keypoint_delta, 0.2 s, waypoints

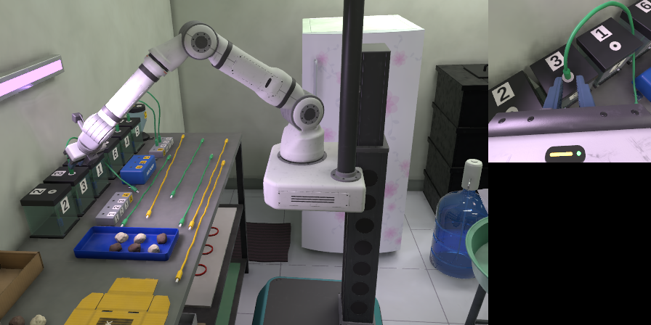R -562 546 1274, -59 66 46, 61 0 79, 21. Base. Camera 1518, -2 41 91, 100 5 0

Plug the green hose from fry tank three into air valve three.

R509490512522525489524525488 B500500500
